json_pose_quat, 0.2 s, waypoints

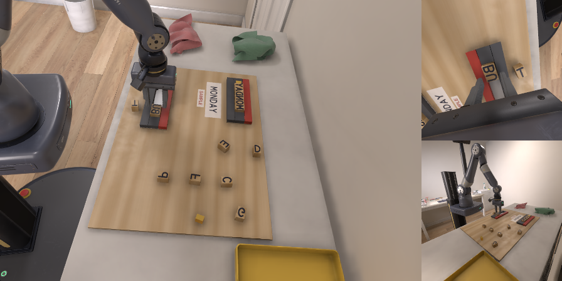R 406 97 51, 0 0 -100, -98 18 0, 38. Camera 414 -495 647, 17 59 -79, 98 -15 10
{"arm": {"position": [0.406, 0.097, 0.051], "rotation": [0.001, -0.640, 0.768, 0.000], "gripper": 0.038}}

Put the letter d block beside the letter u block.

{"arm": {"position": [0.415, 0.091, 0.065], "rotation": [0.001, -0.662, 0.750, 0.000], "gripper": 0.040}}
